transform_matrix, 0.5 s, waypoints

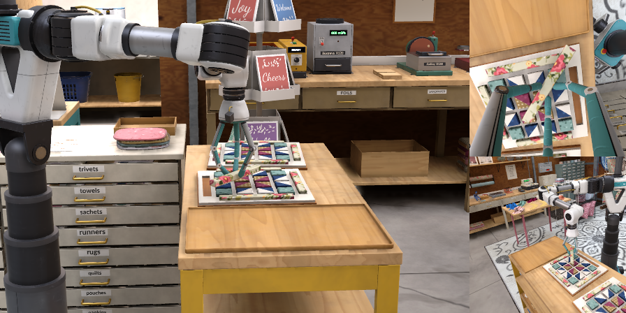R 413 -372 74, 0 0 -100, -1 100 0, 27, tips 0 -21 200, 16 10 199, -17 11 198. Base. Camera -1029 -1544 605, 75 61 -25, 63 -78 -1
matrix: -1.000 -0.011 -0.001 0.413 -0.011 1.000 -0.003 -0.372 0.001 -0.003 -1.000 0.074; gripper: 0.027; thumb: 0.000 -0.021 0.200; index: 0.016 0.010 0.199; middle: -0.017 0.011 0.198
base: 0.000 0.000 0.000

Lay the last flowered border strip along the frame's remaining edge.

matrix: -0.909 -0.418 0.001 0.410 -0.418 0.909 0.000 -0.300 -0.001 -0.001 -1.000 0.073; gripper: 0.012; thumb: 0.000 -0.014 0.198; index: 0.014 0.006 0.197; middle: -0.015 0.007 0.197
